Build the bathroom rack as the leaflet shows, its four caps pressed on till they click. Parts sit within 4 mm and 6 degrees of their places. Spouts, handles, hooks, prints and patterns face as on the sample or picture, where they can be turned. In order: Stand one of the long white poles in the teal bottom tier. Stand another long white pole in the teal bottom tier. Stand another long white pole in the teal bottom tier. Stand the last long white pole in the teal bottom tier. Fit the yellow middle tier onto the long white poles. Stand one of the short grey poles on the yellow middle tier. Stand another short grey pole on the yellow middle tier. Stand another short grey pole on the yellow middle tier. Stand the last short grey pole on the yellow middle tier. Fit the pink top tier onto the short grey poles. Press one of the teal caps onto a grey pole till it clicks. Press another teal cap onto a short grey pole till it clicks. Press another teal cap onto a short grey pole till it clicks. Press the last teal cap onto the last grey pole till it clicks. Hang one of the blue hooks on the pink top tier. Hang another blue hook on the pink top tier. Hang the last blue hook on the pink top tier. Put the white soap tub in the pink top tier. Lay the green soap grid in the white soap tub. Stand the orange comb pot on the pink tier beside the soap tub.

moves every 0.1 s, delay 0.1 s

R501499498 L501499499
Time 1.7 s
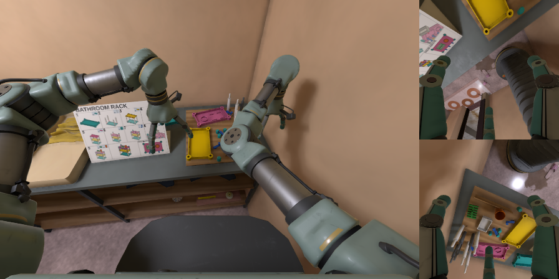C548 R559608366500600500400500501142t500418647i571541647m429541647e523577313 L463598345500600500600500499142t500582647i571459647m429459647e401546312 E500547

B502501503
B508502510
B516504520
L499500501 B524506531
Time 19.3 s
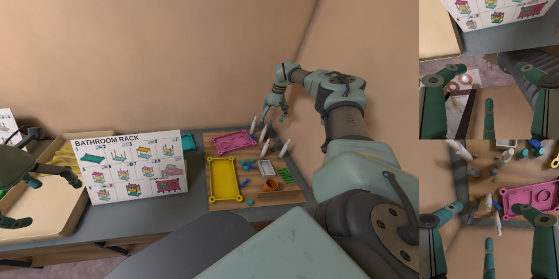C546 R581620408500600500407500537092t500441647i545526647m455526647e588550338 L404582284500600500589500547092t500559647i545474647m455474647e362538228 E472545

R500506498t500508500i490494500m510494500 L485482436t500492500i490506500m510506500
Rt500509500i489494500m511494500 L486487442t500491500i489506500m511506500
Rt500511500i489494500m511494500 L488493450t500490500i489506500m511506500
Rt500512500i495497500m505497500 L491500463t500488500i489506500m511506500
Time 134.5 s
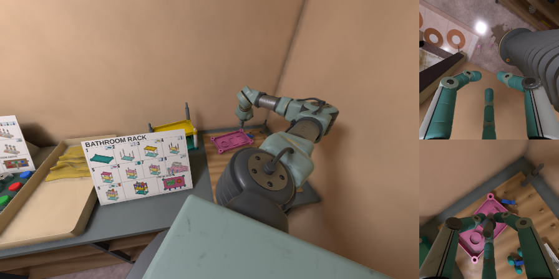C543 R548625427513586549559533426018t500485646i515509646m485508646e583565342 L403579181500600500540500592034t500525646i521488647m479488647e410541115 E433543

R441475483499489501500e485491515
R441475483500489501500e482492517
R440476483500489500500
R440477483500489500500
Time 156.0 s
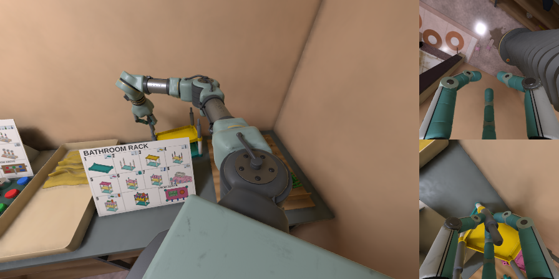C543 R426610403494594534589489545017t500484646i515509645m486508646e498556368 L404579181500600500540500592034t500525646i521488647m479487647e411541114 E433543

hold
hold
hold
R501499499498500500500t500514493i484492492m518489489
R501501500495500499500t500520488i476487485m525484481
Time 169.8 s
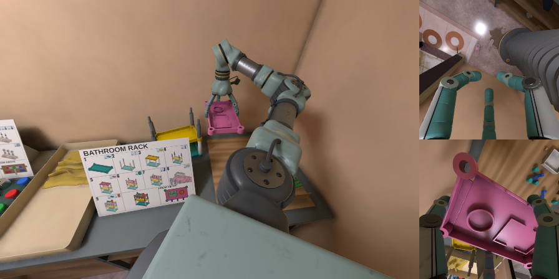C543 R514593402500600501508501400142t500421647i571540646m432539647e565554357 L404579181500600500540500592034t500525646i521488647m479487647e411541114 E433543

R495495498499504500500t502514504
R485491497499512500500t502514503m524490505
R475488496500519500500t502513503
R470488496500523500500t502513503m524489505
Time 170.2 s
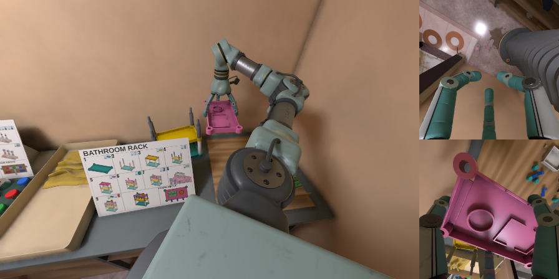C543 R512592402500600500503500400142t500421647i572540646m432540647e563554358 L404579181500600500540500592034t500525646i521488647m479487647e410541114 E433543

R469490495500523500500t502513504
R469492496500524500500t502513504
R469493495500523500500t502513504
R469494495500523500500t502514503
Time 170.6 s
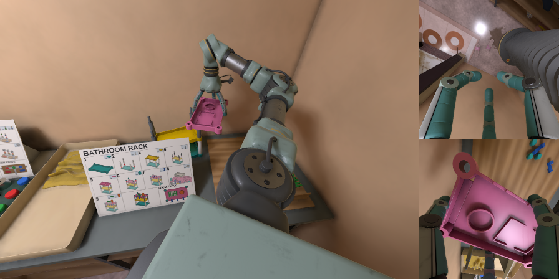C543 R501589401500600500475500403142t500421647i572540646m432539647e556553362 L404579181500600500540500592034t500525646i521488647m479487647e411541114 E433543

R469495495500523500500t502514503
R468495496500523500500t502513503
R468495496500523501500t502513504i474488507
R468495496500523501500t502513504
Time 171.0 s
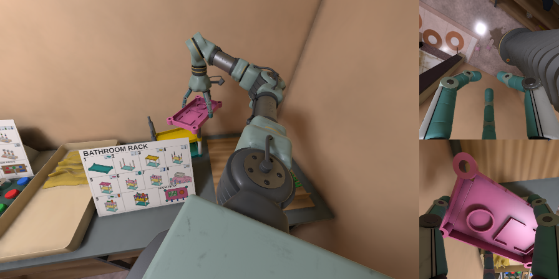C543 R490588400501600501448501415142t500421647i572540646m432539647e547551365 L404579181500600500540500592034t500525646i521488647m479487647e411541114 E433543

R469495496500524501500t502513504i474489507
R469495496500524501500t502513503
R469496496500523501500t502513503
R470496496500521500500t503513503
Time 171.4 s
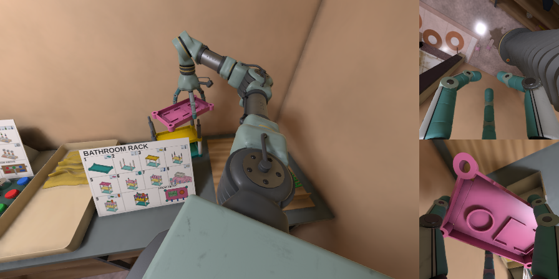C543 R479587400500600501426500433142t500421647i572540646m432539647e538550368 L404579181500600500540500592034t500525646i521488647m479487647e411541114 E433543

R474497497500519500500t503513503
R478497498500516500500t503513503m524490505
R484499500500513501500t503513503
R490501504500509501500t503513504
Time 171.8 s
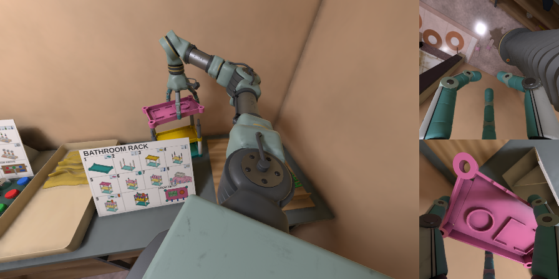C543 R469587399501600501412501453142t500421647i572540646m432539647e529549369 L404579181500600500540500592034t500525646i521488647m479487647e411541114 E433543

R495506507500506501500t503513504
R498513510t503513504
R499517509t503513503
R499517506t503513503
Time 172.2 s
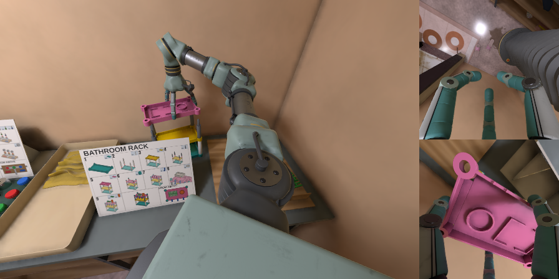C543 R466589402500600500408500462142t500421647i572540646m432539647e526550370 L404579181500600500540500592034t500525646i521488647m479487647e411541114 E433543

R500513501t503513503
R501508499t503513503
R501503498t503513503
R501500498t503513503m523490505
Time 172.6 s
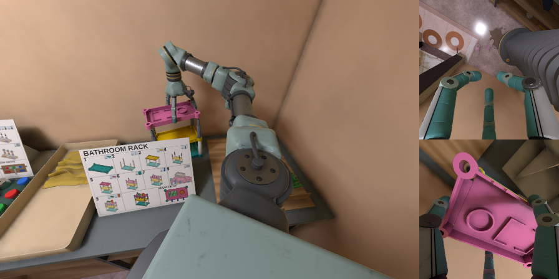C543 R465595403500600500408500462142t500421647i572540646m432539647e526553370 L404579181500600500540500592034t500525646i521488647m479487647e411541114 E433543

Rt503513504
Rt503513504
Rt503513504
Rt503513503
Rt503513503m523491505
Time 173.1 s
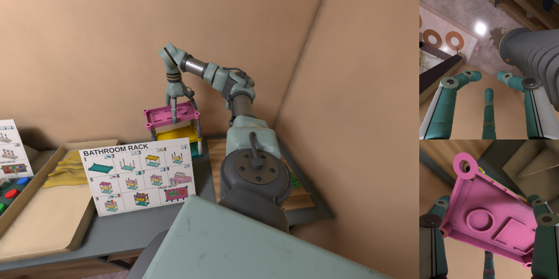C543 R465596404500600500408500461142t500421647i571540646m431539647e526553370 L404579181500600500540500592034t500525646i521488647m479487647e411541114 E433543

Rt503513503
Rt503512503
Rt503512503
R501499499t503512503
R502502499t503513503
R502504500499500500500t503513503
R503505500t503512503
R502504500t503512504
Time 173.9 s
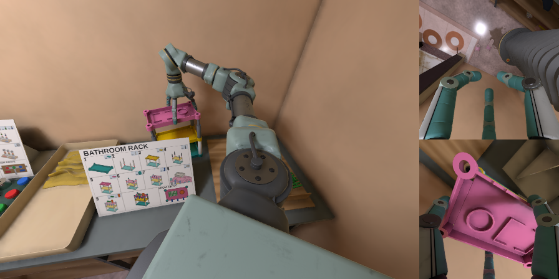C543 R466597404500600500408500461142t500421647i571540646m431539647e526553370 L404579181500600500540500592034t500525646i521488647m479487647e411541114 E433543

R501504499t503512504
R501504499t503513504
R501505499t503513503
R501505499t503513503
